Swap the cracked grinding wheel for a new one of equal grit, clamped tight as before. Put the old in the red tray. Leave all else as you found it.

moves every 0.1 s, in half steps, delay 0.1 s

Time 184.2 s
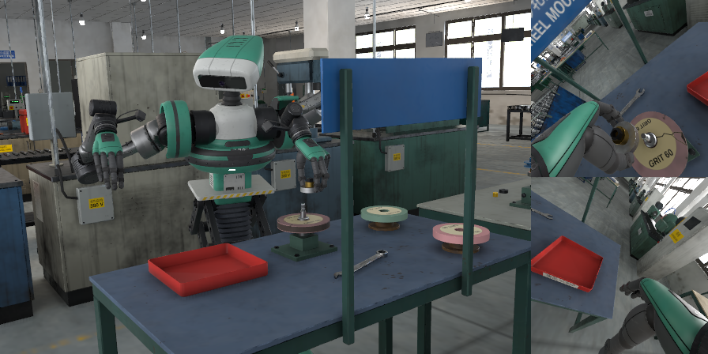C510 R396560608500600500532500405096t515488623i521606624m504606625r487607622l472604602e350561689 L532571623501600500444500583052t515487625i524420625m506421625r490457556l478459551e575497700

L596502549e569556591
L591514547500500500500e563578587
L577538539e549582573
L558560527e531572548
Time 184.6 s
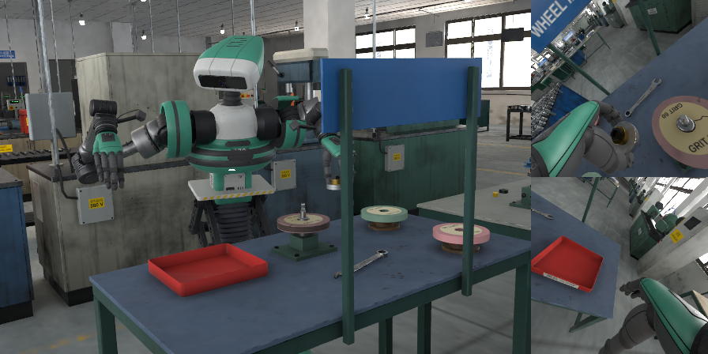C510 R396560609500600500532500405096t515488623i521606624m504606625r487607622l472604602e351561689 L552573633501600500444501583052t515487625i524420625m506421625r490457556l478459551e589508719

L529578515e515550516
L510586505e509542496
L502590499
L500590500
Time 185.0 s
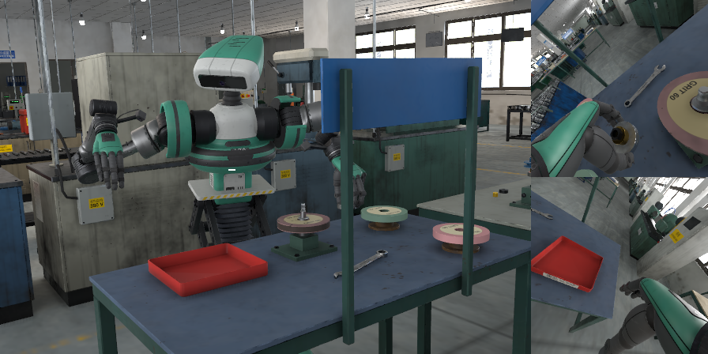C510 R396560608500600500532500405096t515488623i521606624m504606625r487607622l472604602e351561689 L558590635501600500444500583052t515487625i524420625m506421625r490457556l478459551e594521724

L500588500e501536480
L501580502e499538481
L501566502
L500544500
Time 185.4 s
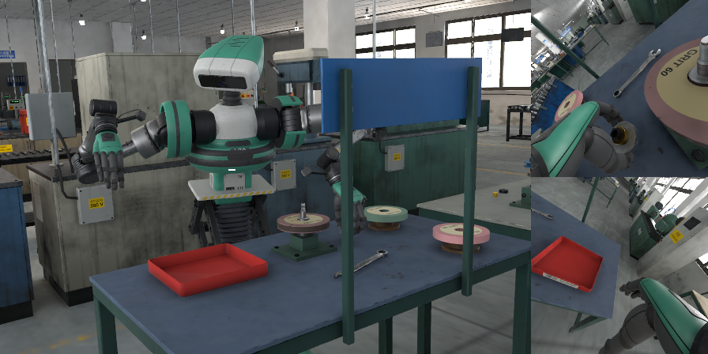C510 R396560608500600500532500405096t515488623i521606624m504606625r487607622l472604602e350561689 L558609636501600500444500583052t515487625i524420625m506421625r490457556l478459551e594528720

L498520501
hold
hold
L500498500500498500500
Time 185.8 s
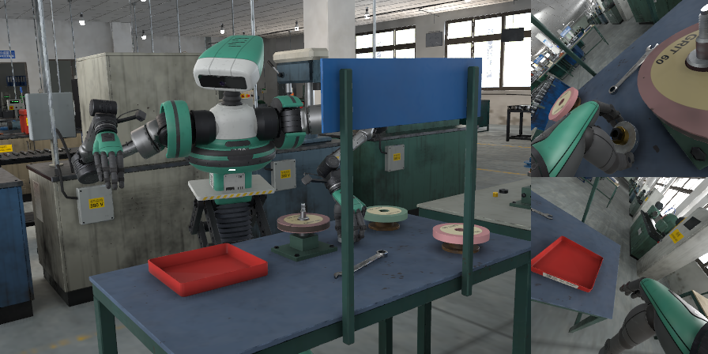C510 R396560608500600500532500405096t515488623i521606624m504606625r487607622l472604602e351561689 L557613636501600500444500583052t515487625i524420625m506421625r490457556l478459551e594531718

hold
hold
hold
L500502500
L500506500
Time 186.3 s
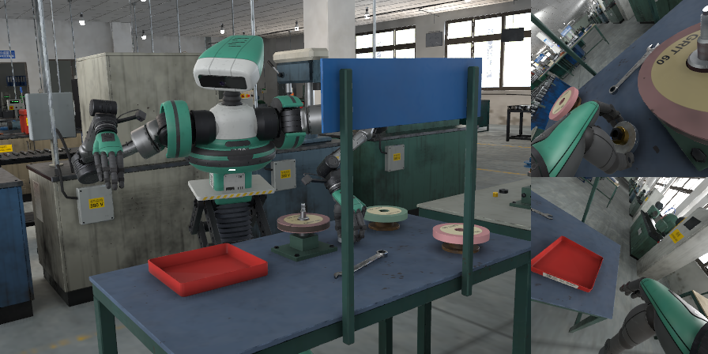C510 R396560608500600500532500405096t515488623i521606624m504606625r487607622l472604602e351561689 L557613635501600500444500583052t515487625i524420625m506421625r490457556l478459551e594531718

L500506500
L500506500
L500506500
L501506502
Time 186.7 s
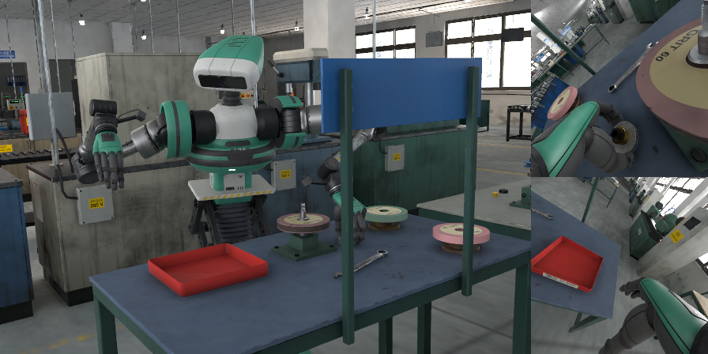C510 R396560608500600500532500405096t515488623i521606624m504606625r487607622l472604602e351561689 L558615635501600500444500583052t515487625i524420625m506421625r490457556l478459551e594531717

L500498500
hold
hold
hold
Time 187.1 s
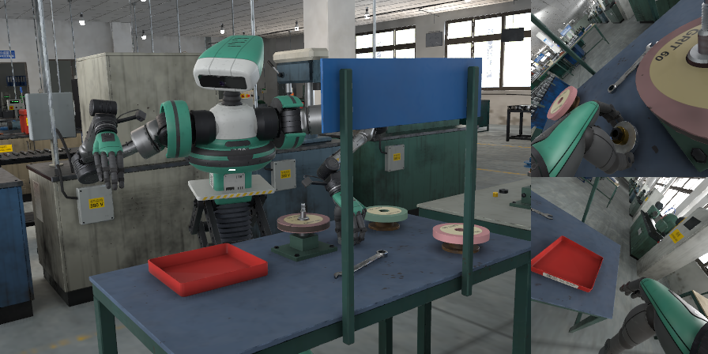C510 R396560608500600500532500405096t515488623i521606624m504606625r487607622l472604602e350561689 L558615635501600500444500583052t515487625i524420625m506421625r490457556l478459551e594531717

hold
hold
L501498502
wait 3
R518498502505506496500 Lt500493500i499504500m500504500
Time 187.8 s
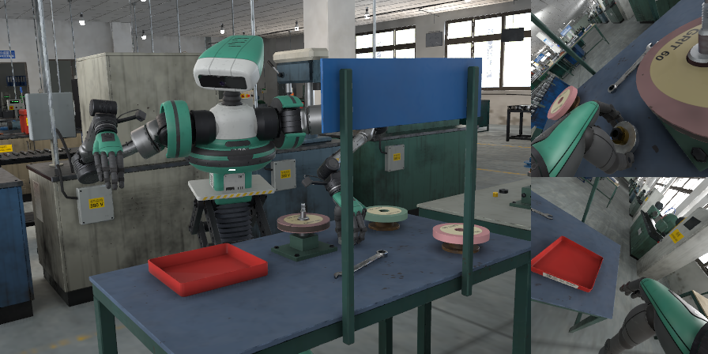C510 R396560608500600500532500405096t515488623i521606624m504606625r487607622l472604602e351561689 L558615635501600500444500583052t515487625i524420625m506421625r490457556l478459551e594531717

R539494502511514489500 Lt500499500i500500501m500501500
R558492501516520485500 L500498500t500501500i500499500m500499500
R571492501520522484500 Lt500501500i500498500m500498500
R577490500521524481500 L500496500t500502500m500498500
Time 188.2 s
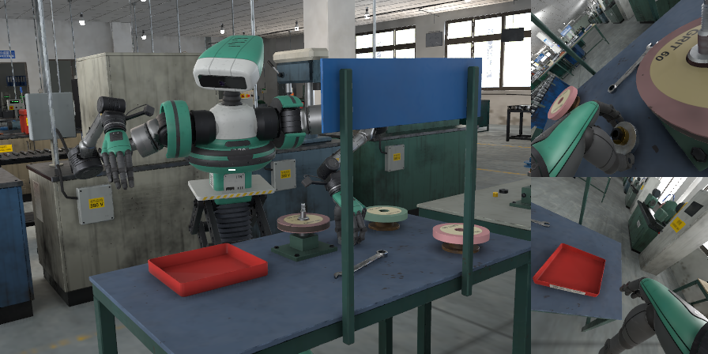C510 R406559609509599508522506403096t515488623i521606624m504606625r487607622l472604602e350556685 L558614635501600500444500583055t515489625i524419626m506420626r490457556l478459551e594531717

R575490501520526479500 L500490500t500502500i500497500m500497500
R576490503520528479500 L500470500t500508500i500492500m500491500r500501502l500500502
R576490503520526479500 L498448501t500510500i500489500m500489500r500502506l500501503
R576490503521526481500 L500424500t500508500l501502506
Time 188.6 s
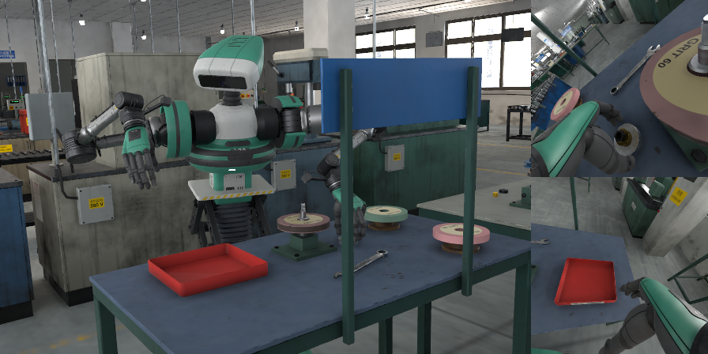C510 R423557610525595520504519402096t515488623i521606624m504606625r487607622l472604602e349543676 L558610635501600500444501583067t515495625i524413626m506413626r490458557l478459552e594531718

R576492503523526481500 L501406502
R576492503522526479500 L501400502t500501500r500500502l500500503e503468525
R576492503520526479500 L498406501r500500502l500500502e500468517
R576492503520528479500 L498424501
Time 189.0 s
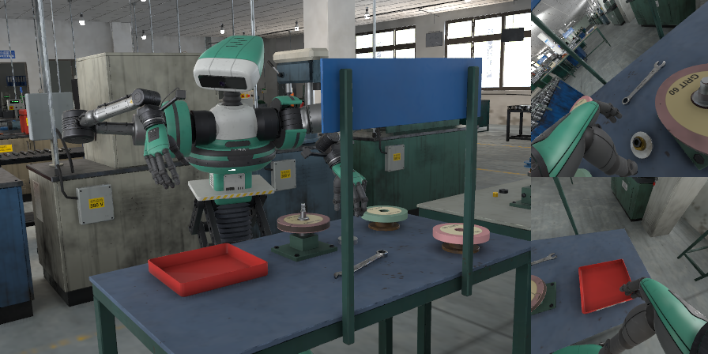C510 R441555611543586528490535407096t515488623i521606624m504606625r487607622l472604602e352526669 L558590636501600500443501582079t515500625i524406626m506407626r490459563l478460557e595526724

R576490503520528479500e529446470 L500444500r500500502
R576492503520526479500e533454468 L502472499r500500502l501500501
R570492503519524482500e532460471
R544494502512516487500
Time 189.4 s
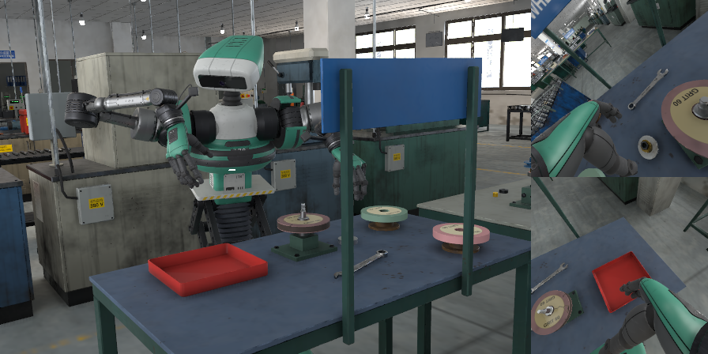C510 R458553611560574530479550416096t515488623i521606624m504606625r487607622l472604602e359514662 L558581636501600500443500582079t515500625i524406626m506407626r490460565l479461559e594522726

R515498501
R500498500
hold
hold
